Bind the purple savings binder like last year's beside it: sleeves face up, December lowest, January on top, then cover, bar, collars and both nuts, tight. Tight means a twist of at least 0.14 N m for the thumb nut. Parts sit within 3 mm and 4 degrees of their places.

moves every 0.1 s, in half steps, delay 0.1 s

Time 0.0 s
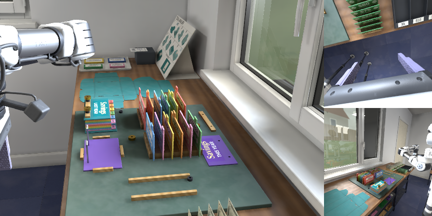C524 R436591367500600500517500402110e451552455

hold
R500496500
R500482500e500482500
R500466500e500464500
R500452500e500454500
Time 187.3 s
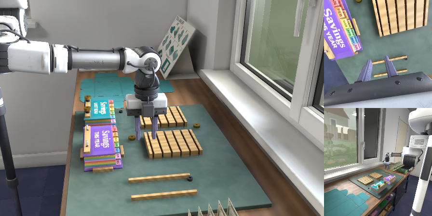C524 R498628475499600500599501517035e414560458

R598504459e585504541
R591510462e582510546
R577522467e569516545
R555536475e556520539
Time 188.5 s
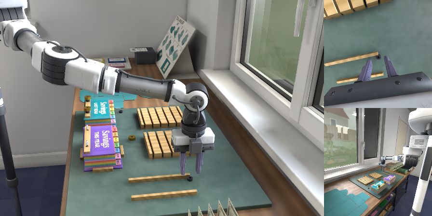C524 R525649463499600500599501517035e438573474

hold
hold
hold
R501504498500492500500
R501508498500482500500
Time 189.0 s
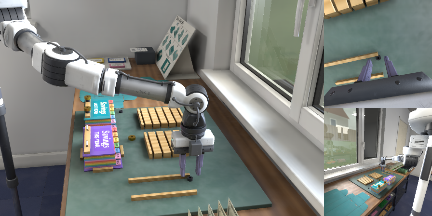C524 R525649463500600500598501519035e438573474

R503514499501478498500e501500503
R503516499501478498500
R501520498500484500500
R500522500
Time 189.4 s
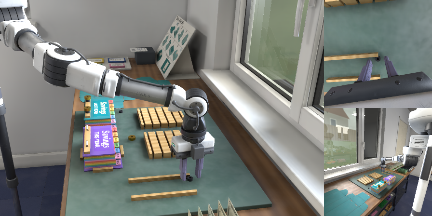C524 R526653463500600500594500534035e439574475

R500514500
hold
hold
R502504501500500500465
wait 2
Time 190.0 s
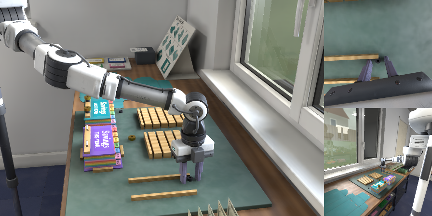C524 R526654463500600500594500534035e439575476

hold
hold
hold
hold
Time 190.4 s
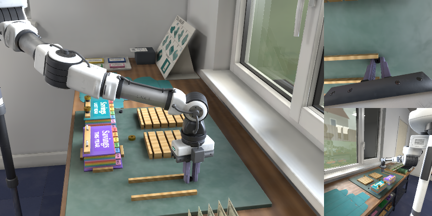C524 R526654463500600500594500534014e439575476

hold
R499480502
R499452502
R501420498
R496404500e488446481
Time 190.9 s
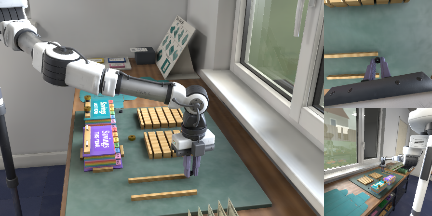C524 R526645463500600500594500534014e437571473

R472406507
R445422513
R420452519
R403480525e410484447
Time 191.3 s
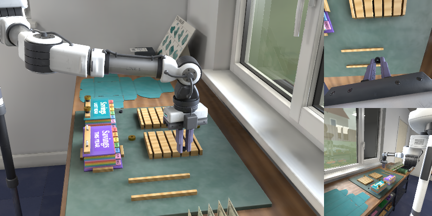C524 R515628465501600499594500534014e425561463

R394496527e403484452
R393500528e405486460
R393500528
R394498527
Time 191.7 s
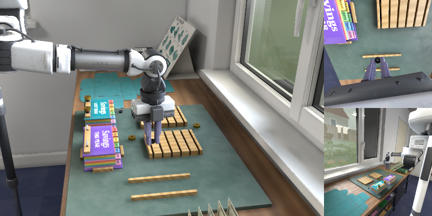C524 R492628471501600499594500534014e404559454

R394498527
R394498527e406492485
R396498528e409484491
R402500526
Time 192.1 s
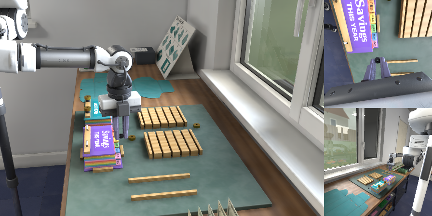C524 R469627477501600500594499534014e384557451

R418504522
R436506517
R450510512500500500500
R459512510
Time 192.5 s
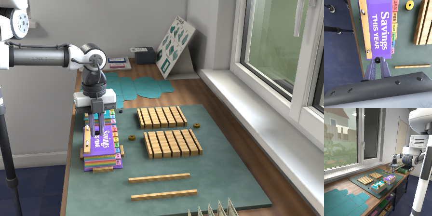C524 R454628481501600500594500534014e370557451

R466512510
R472512507
R483508504
hold
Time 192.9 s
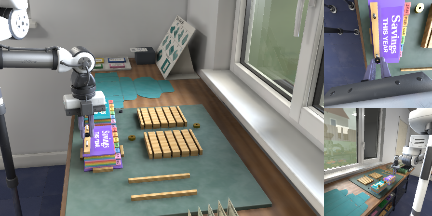C524 R448630483501600500594499534014e365558452

hold
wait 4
R500502500
R503506499
R503510499
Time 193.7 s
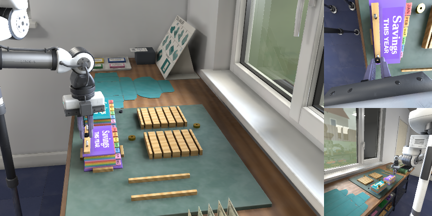C524 R449631483500600500594500534014e365558452

R503510499
R500510500
R500510500
R500510500
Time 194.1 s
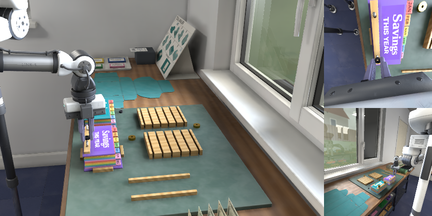C524 R449633483500600500594500534014e365560452

R500510500
R500510500e507500497
R500510500e505498496
R500510500
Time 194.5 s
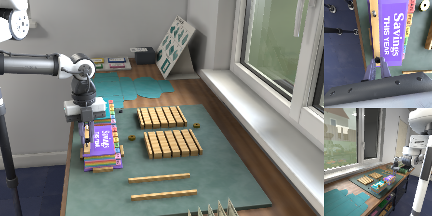C524 R449635483500600500594500534014e366560452

R500510500
R500512500
R500512500
R500510500
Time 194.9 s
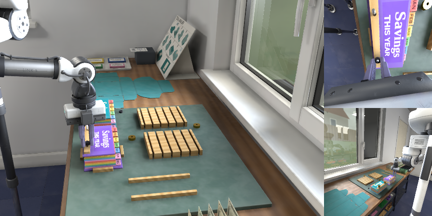C524 R449638483500600500594500534014e366561452

R500510500
R500508500
R500500500
hold
hold
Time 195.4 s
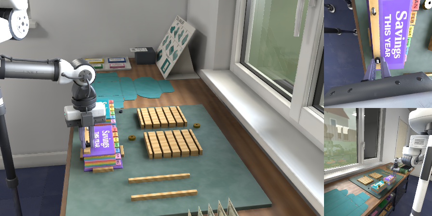C524 R449639483500600500594500534014e366562452

hold
hold
hold
R500500500500500500516
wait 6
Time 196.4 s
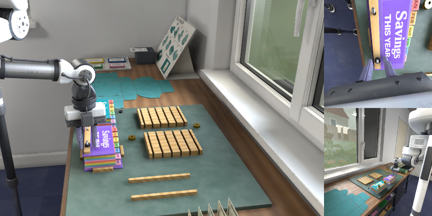C524 R449639483500600500594500534030e366562452

R500482500
R501460503
R505452526500490500500
R509456562500478500500
